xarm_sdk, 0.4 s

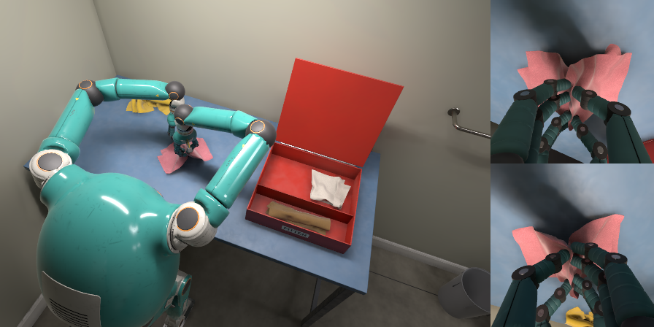R 437 -1 75, 7 12 -99, -69 72 3, 0, tips 0 -12 144, 12 6 145, -12 3 147. L 489 44 74, -12 -7 -99, 68 -73 -3, 0, tips 0 8 143, 12 -9 145, -12 -8 147. Base. Camera -246 -440 1053, 59 16 -79, 35 -94 7
right.set_servo_cartesian([437.3, -0.6, 74.7, 178.1, 7.7, -136.5])
right.set_gripper_position(0)
right.move_thumb(0.0, -11.5, 144.2)
right.move_index(11.5, 5.8, 144.7)
right.move_middle(-11.5, 3.0, 147.1)
left.set_servo_cartesian([488.7, 43.6, 74.2, -178.3, 7.8, 43.1])
left.set_gripper_position(0)
left.move_thumb(0.0, 7.6, 142.7)
left.move_index(11.5, -9.1, 144.5)
left.move_middle(-11.5, -7.7, 147.3)
base.move(0.0, 0.0, 0.0)

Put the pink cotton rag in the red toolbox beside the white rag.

right.set_servo_cartesian([437.4, -1.8, 117.5, 178.1, 7.6, -136.3])
right.move_thumb(0.0, 1.2, 138.3)
right.move_index(11.5, -1.6, 141.2)
right.move_middle(-11.5, -10.6, 140.4)
left.set_servo_cartesian([489.3, 44.3, 118.9, -178.3, 7.8, 43.7])
left.move_thumb(0.0, -1.3, 138.6)
left.move_index(11.5, -3.4, 142.5)
left.move_middle(-11.5, 5.0, 141.5)
base.move(0.0, -0.1, 0.0)
